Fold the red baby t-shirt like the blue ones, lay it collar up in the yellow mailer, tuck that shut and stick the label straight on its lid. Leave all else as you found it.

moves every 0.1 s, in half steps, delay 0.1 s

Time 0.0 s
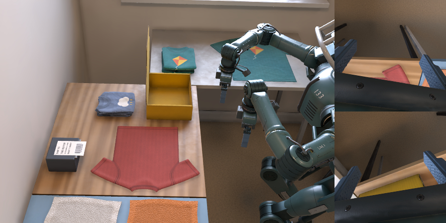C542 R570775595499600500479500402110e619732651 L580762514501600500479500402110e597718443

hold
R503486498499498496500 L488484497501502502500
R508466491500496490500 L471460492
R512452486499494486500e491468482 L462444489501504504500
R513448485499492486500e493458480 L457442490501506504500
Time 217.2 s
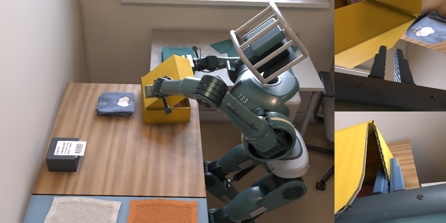C542 R506770637401507490490501600002e634772654 L495762574489570571401502483015e535685481

Le485520477
Le485520477
Le484522479
Le484524479
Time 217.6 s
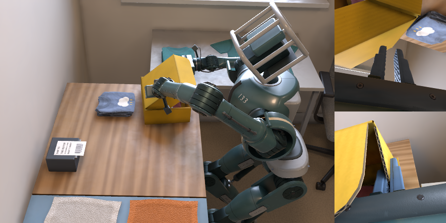C542 R506770637401507490490501600002e634772655 L495762574489570571401502483015e532689476

L498500501500500500495e483526478
L493504518497502492500e477532503
L488508540491508484500e469538539
L487510558486512478497e467544565
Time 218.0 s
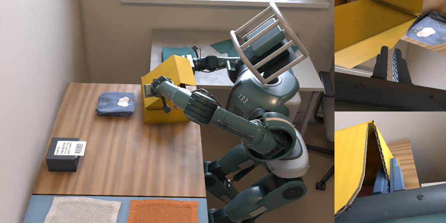C542 R506770637401507490490501600002e634772655 L494763578495572569401507485010e527696477

L485510562485512477500
L483510561485512477497
L485508559487512477500
L488514554492508483500
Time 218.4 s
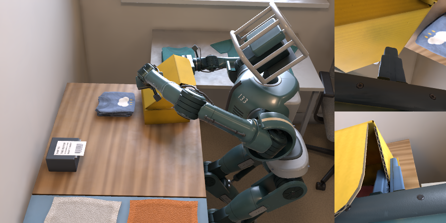C542 R506770637401507490490501600002e634772655 L491765591514579560403523493000e522707496

L491522547
L490528543
L489530541
L492522529
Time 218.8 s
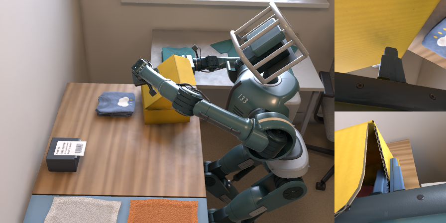C542 R506770637401507490490501600002e634772655 L489770601518579559404526494000e522715508

hold
L498500501
hold
R498504501500500497528
L502502509
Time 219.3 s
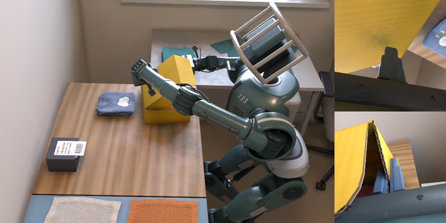C542 R506770637401507490490501600002e634772655 L488771602517579559403525494000e522716510

L507506522500498500500
L513510530499496498500
Re501506494 L516514531499496498500
R510502503499492498500 L511512524
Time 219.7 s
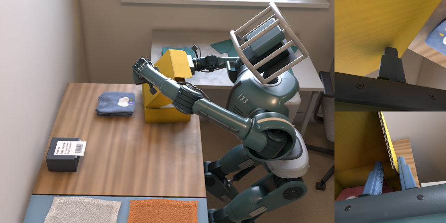C542 R505770637401508490490501600030e634772655 L490772607516579559404526492000e523717514

R522502506500482497500 L506506511500498500500
R528500507502476496500
R529498505500474497500
R529500505500472497500
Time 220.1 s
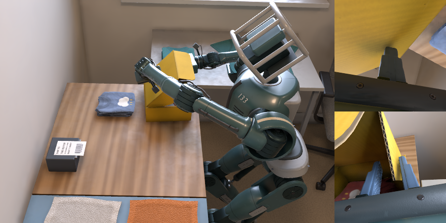C542 R510770638403510477477500597030e636747662 L491773609516579559404526491000e523717515

R529502505502472496500
R528500507504472495500
R528500511504472492500e465406507
R528500514504472492500e458414504
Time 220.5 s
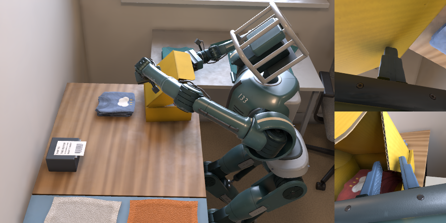C542 R516770640410514458457500590030e630724665 L491773609516579559404526491000e523718515

R527500512504472492500e461428502
R527500512504472492500e463442501
R528496517507472492524e462450499
R525492523507474492500e463456498
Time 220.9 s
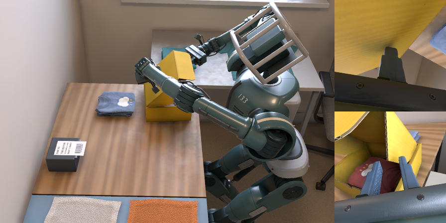C542 R522770642422521441439501580030e622711665 L491773609516579559404526491000e523718515

R522488529507476492500e465460497 L501502502
R521488531507476492500e463466498
R520488533510476493500e460468498
R520488533508478494500e460470498 L503504500
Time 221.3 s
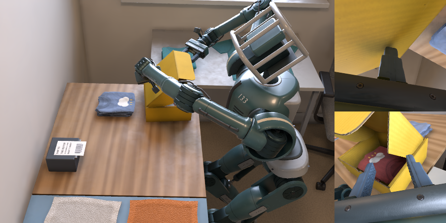C542 R527768649436529429426500567054e614703664 L491773609516579559404526491000e523718515

R526486518508478494540e464466492
R537484486508476494540e471452479 L506506501
R548482464509476496540e473440465 L506508501
R552482456509476496500e472434456 L506510501
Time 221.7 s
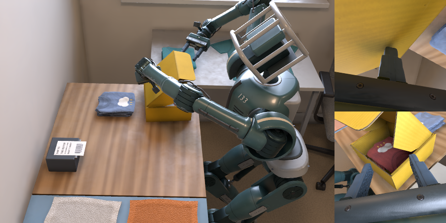C542 R534764649450537421415500553073e607693660 L491774609515579559404526491000e523717515

R552482456509478496500e478440454 L506510501
R550482454509476496500 L506512501
R544486452506480495500 L506510501
R526496445503490498500
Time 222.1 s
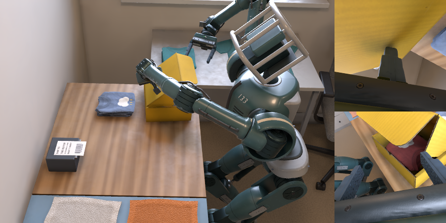C542 R545761639465544417408500538100e605682651 L492775609516579559404526491000e523718514

R511504439
R503506435
R502506433
R503506432 L506512508
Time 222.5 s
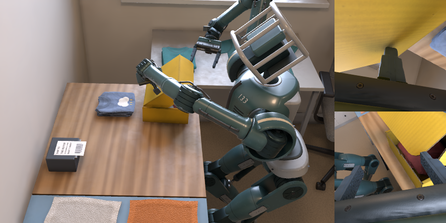C542 R548761627467545417407500537099e607679647 L492774608515579559404526490000e523717514

R502504430e513494490 L509514508
R499504430e519502495
R499504443e518506501
R497502470e511506504
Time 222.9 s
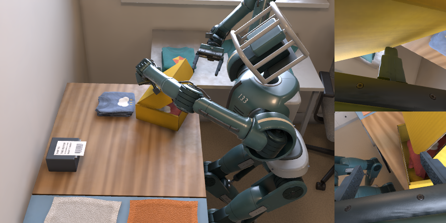C542 R549762614467545417407500537099e611678644 L492774608515579559404525491000e523717514

Re502504506
hold
R495500494498496501500
hold
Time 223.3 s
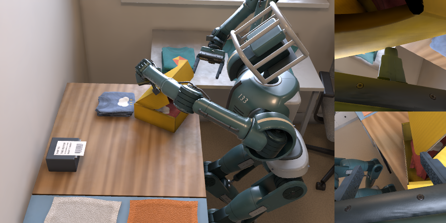C542 R550763612467546417407500537099e612678644 L492774608517579559404526492000e523718514

R495500496498496501495
R500500503e504508509
R506500508498496501495e510510507
R507500512498498501495e512510506
R507502515498498501494e509508506
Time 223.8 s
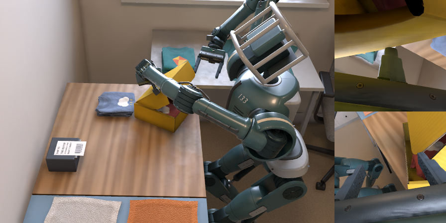C542 R551762613468545417407500536088e613679645 L492775608517578560404526492000e523718514

R506502518e505504504
R507502515e501502502
Re501500502
hold
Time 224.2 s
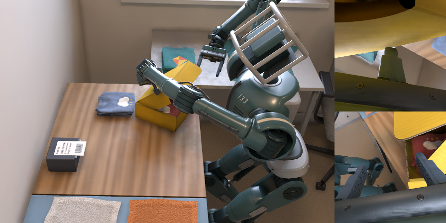C542 R552763616468545416407500536085e614680645 L493775609516579560404526491000e523718514

hold
hold
hold
R507516500497506500495
R510532497496510501500
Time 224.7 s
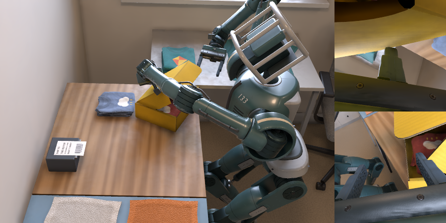C542 R553764616467544417407500537080e614680646 L493775609516579560404526491000e523718514

R512542496494512502495e491518524
R512542496494510502500e478514527 L501508502
R515542496494510502495e472514526
R510540497495512504500e471520527
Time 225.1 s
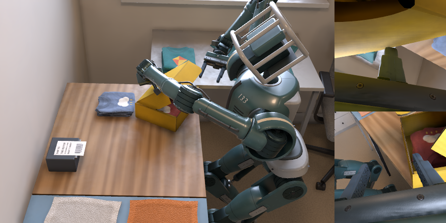C542 R556773615459539418410500544070e611684652 L493775609516579560404526491000e523717514

R498538491495510504495e469524531
R485536487496510501500e467528533
R478534484496510501495e467530533
R476532485497510502500e471534532
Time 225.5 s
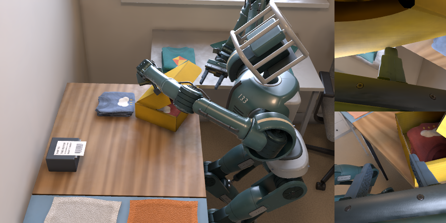C542 R553780612452535420414501551060e604690659 L493775609516579560404526491000e523718514

R478532484497508502495
R478532484497508502500
R477538483497510500495
R470548480498508497500
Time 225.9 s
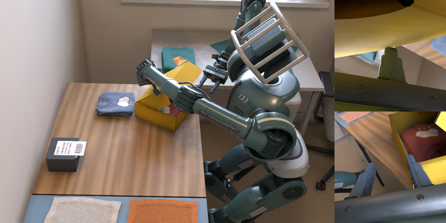C542 R550784610444529422418497557049e603697664 L492775608516578560404525492000e523718513

R467546490498504491495
R497502502500500497500 L498504504499500498500
R502502499499498496505
R500504500 L497504500
